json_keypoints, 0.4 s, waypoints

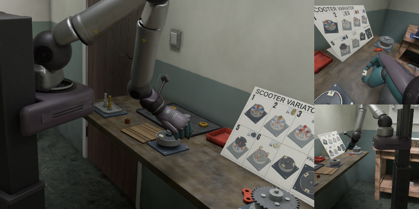R 409 -262 118, 52 -2 -85, -4 -100 0, 7, tips 15 32 124, 15 61 125, 7 45 63, -10 41 57, -22 41 51. Base. Camera -611 -820 624, 79 52 -33, 57 -82 7
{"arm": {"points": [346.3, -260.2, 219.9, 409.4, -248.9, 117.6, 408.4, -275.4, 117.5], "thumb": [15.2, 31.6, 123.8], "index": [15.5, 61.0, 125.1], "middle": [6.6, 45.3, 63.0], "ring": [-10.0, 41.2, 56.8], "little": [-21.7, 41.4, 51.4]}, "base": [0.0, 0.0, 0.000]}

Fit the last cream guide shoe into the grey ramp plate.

{"arm": {"points": [405.8, -216.6, 226.7, 462.9, -186.7, 125.0, 469.2, -205.7, 125.0], "thumb": [16.3, 45.0, 119.7], "index": [17.6, 48.1, 120.9], "middle": [6.6, 44.9, 63.0], "ring": [-10.0, 41.8, 56.3], "little": [-21.3, 41.0, 51.6]}}
